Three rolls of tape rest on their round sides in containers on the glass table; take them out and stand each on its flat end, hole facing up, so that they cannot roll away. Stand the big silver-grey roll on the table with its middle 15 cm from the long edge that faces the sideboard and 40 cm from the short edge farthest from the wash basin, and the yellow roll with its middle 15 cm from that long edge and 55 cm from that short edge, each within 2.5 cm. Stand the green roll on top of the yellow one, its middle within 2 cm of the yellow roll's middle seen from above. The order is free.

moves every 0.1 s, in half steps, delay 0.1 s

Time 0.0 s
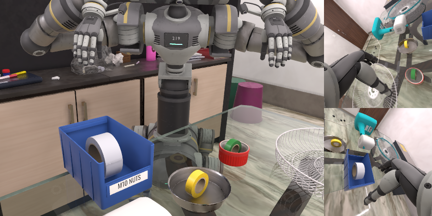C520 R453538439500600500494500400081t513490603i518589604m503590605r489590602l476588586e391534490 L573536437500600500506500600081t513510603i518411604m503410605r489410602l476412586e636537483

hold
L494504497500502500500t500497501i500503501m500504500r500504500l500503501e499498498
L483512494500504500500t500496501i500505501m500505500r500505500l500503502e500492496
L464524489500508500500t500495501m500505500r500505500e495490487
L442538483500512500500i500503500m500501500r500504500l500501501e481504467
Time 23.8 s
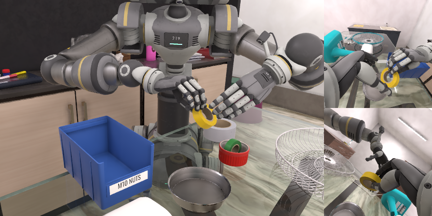C520 R522559403559571461559430461014t513526604i517553605m503553605r489549602l476550592e415553467 L534553396441571539555500583081t513509604i517413605m503412606r490412602l477416588e612552460

L475532517505504501500t500498501i500504501m500501500r500501500l500501500
L472536516506504503500t500496501m500504500r500504500
L472534516505504501500t500496501i500505501m500501500r500507500l500502501
L480524514t500498500i500502500r500500499l499502501
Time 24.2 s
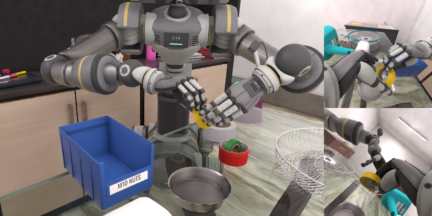C520 R522560403558571461559430461014t513526604i517553605m503553605r490549602l476550592e415553467 L529560399442569543557497582078t513506605i517416605m503415605r490415602l478419589e610556461

L489514509503502501500t500496500i500504500m500502500r500501500l499504502
L495508503t500493500i500506500m500507500r500503500l500505502
Lt500491500i500509500m500510500r500508500l500505501
Lt500491500i500504500m500511500r500511500
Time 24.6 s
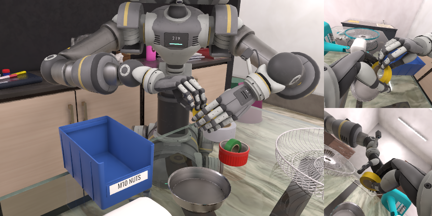C520 R522559403558571461559430461014t513526604i517553605m503553605r490549602l476550592e415553467 L526563401442568545559496581067t513500605i517422606m503419606r490418602l477424591e609557461

Lt500497500i500504500m500505500r500505500
Lt500502500i500503500m500505500r500505500
Lt500496500i500502500m500500499r500504500l500502500
Lt500487500i500505500m500502500
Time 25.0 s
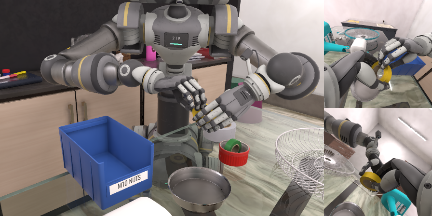C520 R522559403559571461559430461014t513526604i517553605m503553605r490549602l476550592e415553467 L526563401442568545559496581059t513497605i517426605m503426606r490427602l477427591e609557461

Lt500480499i500508500m500503500l500501500
Rt499513496i500492497m501496498r500498499 Li500509500m500505500
Rt500504499i500497499m500499499r500499500 Li500511499m500507499r500502500l500501500
Rt500499500i500501500m500501500r500501500 Lt501483498
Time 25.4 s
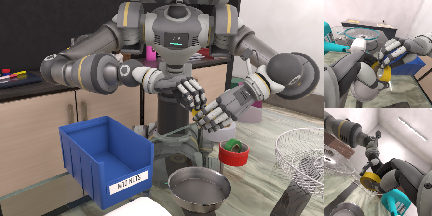C520 R522559403558571461559430461015t513526604i517553605m503553605r489549602l476550592e415553467 L526563401442568545559496581055t513494605i518426606m503426606r490430602l477428592e609557461

Rl500501500
Ri500501500m500501500r500502500l500502500 Li499510500
Rt500499500i500501500m500501500
Rt500497500i500503500m500503500r500504500l500504500
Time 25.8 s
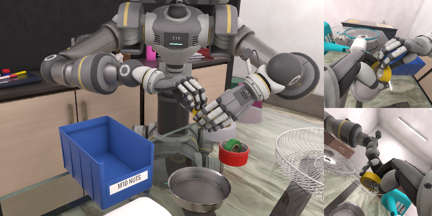C520 R522559403558571461559430461018t513524604i517555605m503555605r489550602l476552592e415553467 L527563401442568545558496581055t513494605i518427605m503427605r490431602l477430592e609557461

Rt500496500i500504500m500504500r500504500l500504500
Ri500503500r500504500l500504500
Rr500506500l500506500
Rt500498500i500501500m500501500r500506500l500506500
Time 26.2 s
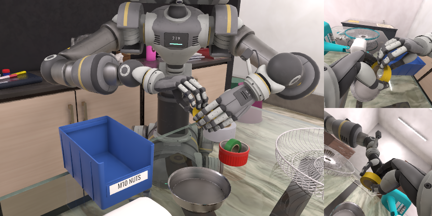C520 R522559403559571461559430461025t513521604i517559605m503558605r489555602l476556592e415553467 L527563401442568545558496581055t513494605i517427605m503427605r490431602l477430592e609557461

R493492504t500495501i500504500m500504500r500508500l501508500
R485482511t500495501i500505500m500505500l501506500 L500502504499500498500
R473468518 L499508514495502496500
R467458523t500498500 L499516526491506492500
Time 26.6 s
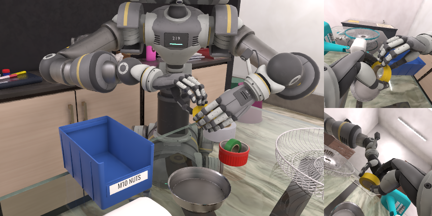C520 R520557404559571461559430461034t512516605i517563605m503563605r489563602l477565592e412551469 L527563401443569545559496581055t513494605i517427605m503427605r490431602l477430592e610557461

R470462520 L497526543484512488500
R480476514 L496536558479516484500
R491490508 L496542565476518482500
L495542567475518480500e529498527
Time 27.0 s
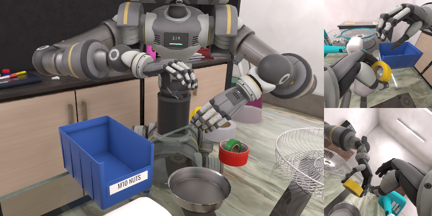C520 R514550408558571461559430461036t512515605i517564605m503564605r489564602l477565592e407546472 L526570411454580540566500575055t513494605i517427605m503427605r490431602l477430592e615559466

R500500500 L496544569475518480500
L496544569475518480500
L496544569476520482500
L496544569476520482500
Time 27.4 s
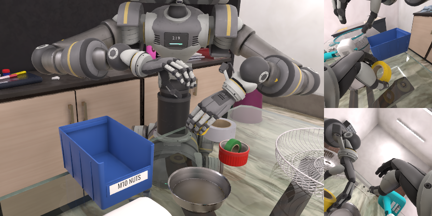C520 R514550408558571461559430461036t512515605i517564605m503564605r489564602l477565592e407546472 L526580426472592528576503565055t513494605i517427605m503427605r490431602l477430592e620559472

L496544569475518480500
L496546569475518480500
L495552567475518480500
L496558565477516481500
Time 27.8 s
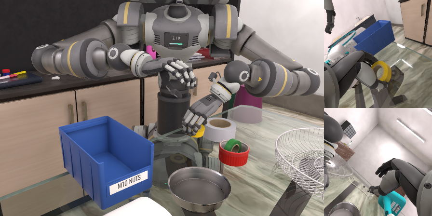C520 R514550408559571461559430461036t512515605i517564605m503564605r489564602l477565592e407546472 L525591441489599512585503553055t513494605i517427605m503427605r490431602l477430592e622562477

L498564552482514485500
L498564536488510491500
L498548520493506495500
L500530507
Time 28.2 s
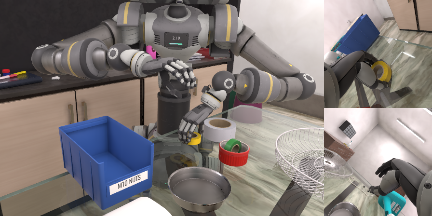C520 R514550408558571461559430461036t512515605i517564605m503564605r489564602l477565592e407546472 L525604451500600500589500545055t513494605i517427605m503427605r490431602l477430592e622567482

L501514502
hold
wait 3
R499498498
hold
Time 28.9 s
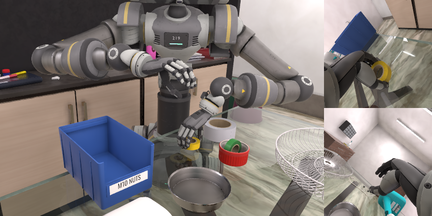C520 R514550408559571461559430461036t512515605i517564605m503564605r489564602l477565592e407546472 L525607451500600500590500545055t513494605i517427605m503427605r490431602l477430592e622568482

hold
hold
L500502500
L500506500
L500510500
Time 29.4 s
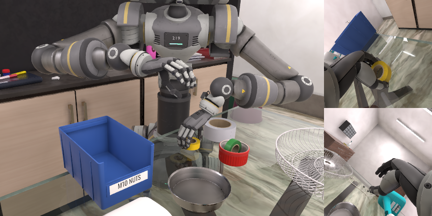C520 R514550408559571461559430461036t512515605i517564605m503564605r489564602l477565592e407546472 L525607451500600500589500545055t513494605i517427605m503427605r490431602l477430592e622568483

L500512500
L500512500
L500512500
L500512500
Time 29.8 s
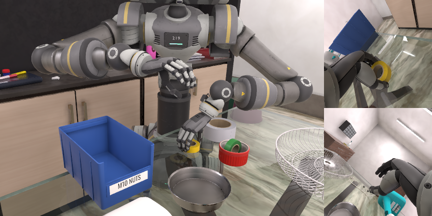C520 R514550408558571461559430461036t512515605i517564605m503564605r489564602l477565592e407546472 L525610451500600500590500545055t513494605i517427605m503427605r490431602l477430592e621569483

L500500500t502483499m501505500
hold
L500500500
hold
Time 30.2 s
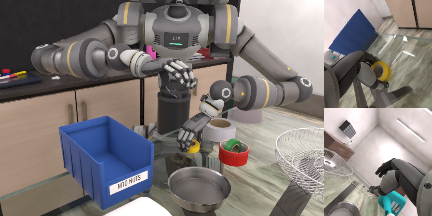C520 R514550408559571461559430461036t512515605i517564605m503564605r489564602l477565592e407546472 L525609451500600500590500545055t514494605i517427605m503426605r490431602l477430592e621569483

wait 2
Lt500491500i500506500m501503500
Lt500499500i500501500m500501500
Lt500501500i500499500m500499500r500499500l500499500
hold
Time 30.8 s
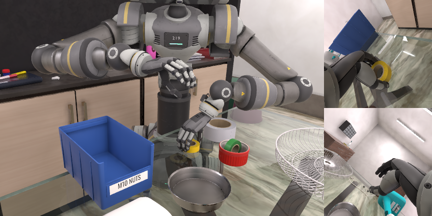C520 R514550408559571461559430461036t512515605i517564605m503564605r489564602l477565592e407546472 L525609451500600500590500545058t514496605i518425605m503425605r490431602l477429592e621569483

Lt500501500i500499500m500499500r500498500l500498500
Li500499500m500498500r500498500l500498500
Lt500504500i500495500m500495500r500495500l501498500
Lt500506500i500494500m500495500r500491500l500495499
Lt499505500i500496500r500491500l500495499
Lt499502500i500499500
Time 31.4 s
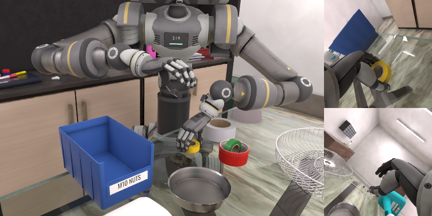C520 R514550408559571461559430461036t512515605i517564605m503564605r489564602l477565592e407546472 L525609451500600500589500545069t514501605i518420605m503420606r489422602l477423591e621569483

L500492500t499502500i500498500m500497500r500495500l499494498
L500478500t499504500i500496500m500496500r500495500l499494497
L501458495501498502500
L506436483504496502500t500502500
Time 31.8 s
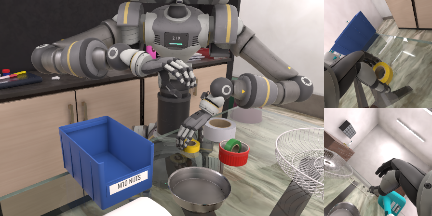C520 R514550408559571461559430461036t512515605i517564605m503564605r489564602l477565592e407546472 L525605451500600500589500545077t512505605i518416605m503417606r489416602l477418589e622567482

L512424465508494507500
L520430442514488513500
Rt500497500i500503500m500503500r500503500l500503500 L527440427519484517500t500503499i500497499m500496499r500497500l499495497
R504502502501500502500l500504500 L531442418520484519500
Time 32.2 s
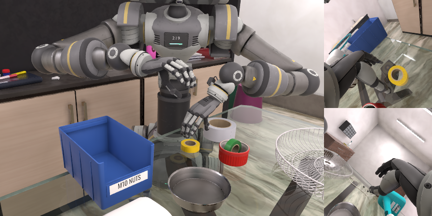C520 R514550408559571461559430461037t512515605i517564605m503564605r489564602l477566592e407546472 L529589440491599509585503552078t513506604i518415605m503415605r489415602l477418589e624559478

R514506508506502506500r500503500 L533442412520482519500m500497500
R530512515511506512500 L533442412523482519500i500499500
R545518523514508517500 L533442412523482519500
R555522528519510521500 L531442413522482518500
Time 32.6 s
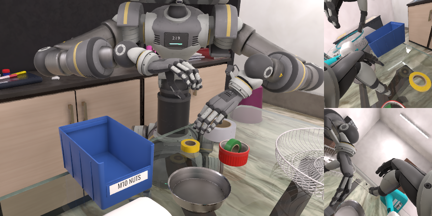C520 R520552411551578464563438454042t512513605i517567605m503567605r489567602l477569592e412549468 L536576421475594523577505564081t512509604i518412605m503412605r489412602l477416588e624555474

R563524533523512524500 L532444415520482519500
R565526537522512527500 L534444414520482519500e479482468
R567528536523512528500 L534444414523482519500e474480462
R566528534525512527500 L532442415522482518500e469480458
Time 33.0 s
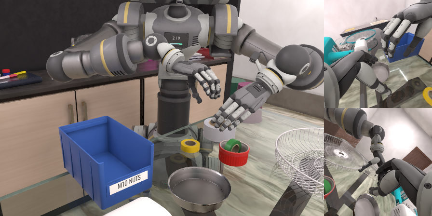C520 R533558419532591475568460439042t512513605i517567605m503567605r489567602l477569592e428548457 L542563402458584533567504574081t512509604i518412605m503412605r489412602l477416588e619551466

R566530534525512527500 L531448418520482519500e467480459
R566528534522512527500 L530450423519484517500
R564540535521512525500 L524458438514486513500l500498499
R560568532521510525500 L515472457509490508500
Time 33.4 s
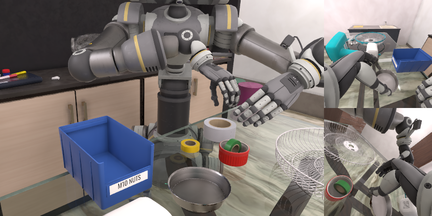C520 R547566427511599490568485428042t512513605i517567605m503567605r489567602l477569592e448545449 L548552386444573538557501582081t512509604i518412605m503412605r489412602l477415588e611546458

R549580525518508520500 L508486474506494506500
R533570518512506514500
R518546511507504508500
R507520505
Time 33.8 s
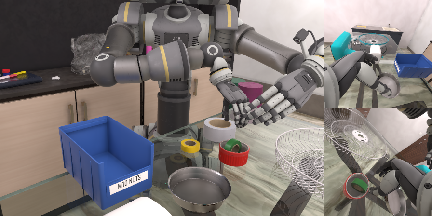C520 R554581432499600500565500424042t512513605i517567605m503567605r489567602l477569592e460549448 L549550383441571539555500583081t512509604i518412605m503412605r489412602l477414587e609545456

hold
hold
hold
R500518500500504500500
R498536501500508500500
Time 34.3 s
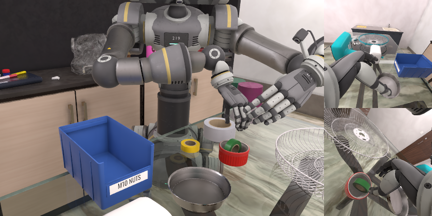C520 R555581432500600500565500424042t512513605i517567605m503567605r489567602l477569592e461550448 L549550383441571539555500584081t512509604i518412605m503412605r489412602l477414587e609545456

R498548501500506500500
R498550501500506500500t500503500i500498500m500498500r500498500
R500546500t500505500i500495500m500495500r500495500l500497500
R500538500t500506500i500493500m500493500r500494500l500495500
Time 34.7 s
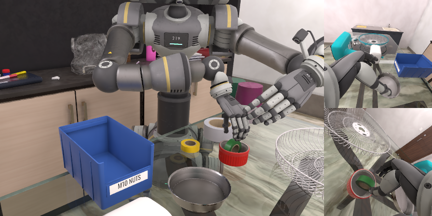C520 R554592432499600500561500420040t512514605i517566605m503566605r489566602l477569592e460556450 L549550383441571539555500584081t512509604i518412605m503412605r489412602l477414587e609545456

R500526500t500508500i500492500m500492500r500492500l500492500
R500516500t500510500i500491500m500491500r500490500l500491500
R500508500t500504500i500495500m500495500r500495500l500490500
R500502500t500504500i500495500m500495500r500495500l500496500
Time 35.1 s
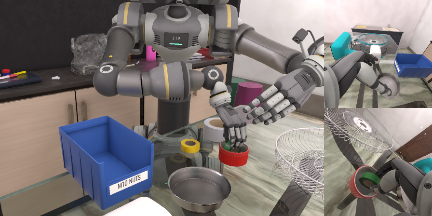C520 R554597432499600500561500420020t512523605i517556605m503556605r489556602l477559592e460557451 L549550383441571539555500584081t512509604i518412605m503412605r489412602l477414587e609545456

Rt500502499m500499499r500497500l500496500
Rt501510497i500494498m501497499
Rt502518494i500491497m501496498r500495500l500495500
Rt502519493i500490496m500495498
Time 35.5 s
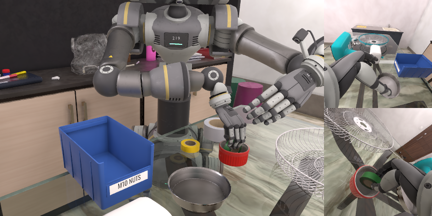C520 R554597432499600500560500420016t513525604i517553605m503554605r489552602l477554592e460557451 L549550383441571539555500584081t512509604i518412605m503412605r489412602l477414587e609545456

Ri500489497m500494498l500496500
Ri499489496m500493498r501497499
R500498500i499488496
R500488500t501517494r501497499
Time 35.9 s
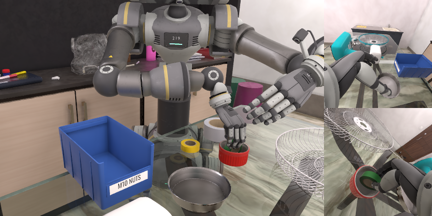C520 R554597432499600500560500420014t513527604i518553605m503554605r489550602l477550592e460557451 L549550383441571539555500584081t512509604i518412605m503412605r489412602l477414587e609545456

R500470500
R497444499499498498500e498480492
R493424495497498495500
R479422484492496491500
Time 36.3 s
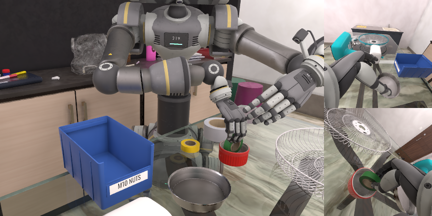C520 R554588432501600499561499421014t513527604i517553605m503553605r490548602l477550592e459553449 L549550383441571539555500584081t512509604i518412605m503412605r489412602l477414587e609545456

R466430473485492486500
R457446465479488480500
R449462460477486476500 L497500502
R446470457477486476500 L486502512
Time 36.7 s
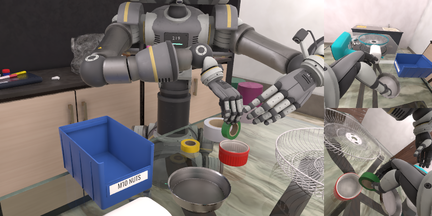C520 R547574425514598488565482426014t513527604i517553605m503553605r490547601l477550592e444550451 L549550383441571539555500584081t512509604i518412605m503412605r489412602l477414587e609546456

R446472457476486474500 L471506526
R448470458476486474500 L452510541
R448472458476486474500 L439512551
R447472456476486474500 L449508543
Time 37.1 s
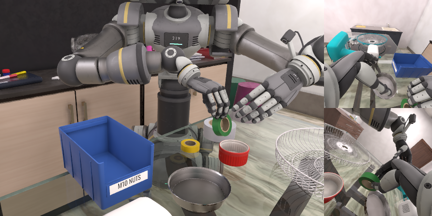C520 R536567415534590473567457439014t513527604i517553605m503553605r490547601l477550592e427551459 L541552390441571539555500584081t512509604i518412605m503412605r489412602l477414587e612549459

R449474455476486474500 L466506529
R453476458479486475500 L483504514
R457478465481488479500
R469482474487492485500
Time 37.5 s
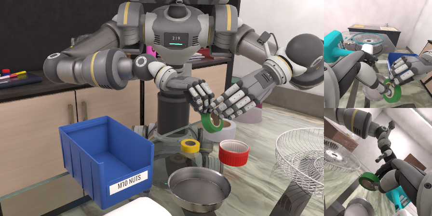C520 R525562406552577463562436455014t513527604i517553605m503553605r490547601l477550592e416550465 L535553395441571539555500584081t512509604i518412605m503412605r489412602l477414587e612551460

R482490485492494491500t500517494i500489496r500499500
R492496493495498496500
hold
hold
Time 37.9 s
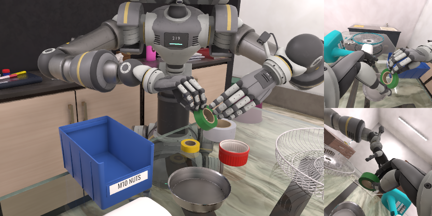C520 R522559403558571461560430461014t512527604i518553605m503553605r490546601l477550592e414549466 L535553395441571539555500584081t512509604i518412605m503412605r489412602l477414587e612551460

R502498499
L498502501
L491518505504502502500
L483536510507502505500t500496501i500502501m500502500r500501500l500501501e496516505
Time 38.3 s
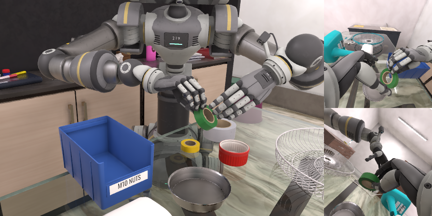C520 R522559403558571461560430461014t512527604i518553605m503553605r490546601l477550592e414548466 L534553396441570539555500583081t512509604i518412605m503412605r489412602l477414587e612552460

L474544515507502505500i500504501m500501500r500504500l500503502e497520506
L470540520505502504500t500492502i500503501r500505500l500504502e498522508
Rt502516494 L475532517t500498500i500499500m500501500r500500499l499500500
L485518511t500496500i500500499m500505500r500502500l500501500
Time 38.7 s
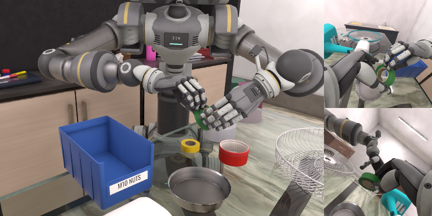C520 R522559403558571461560430461014t512527604i518553605m503553605r490546601l477550592e414549466 L529562399439567543557498582075t512503605i518417606m503414605r489416602l477418589e611556462

L492508507t500494499i500504499m500508500r500505500l500502501
Lt500491500i500508499m500510500r500509500l500505502
Lt500496500m500511500r500510500l500505502
Li500506499m500505500r500505500
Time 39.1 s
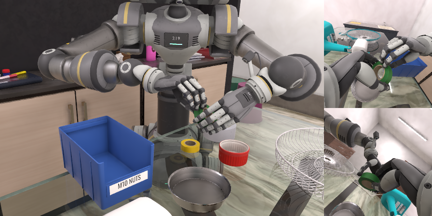C520 R522559403558571461560430461014t512526604i518553605m503553605r490546601l477550592e414549466 L527564400439567543557498582061t512497605i518423606m503423605r489422602l477422590e611557462

Lt500501500i500503500m500504500r500504500l500504501
Lt500497500m500501500r500504500l500505501
Lt500489500i500504500m500502500r500505500l500505500
Lt501482499i500508500m500504499
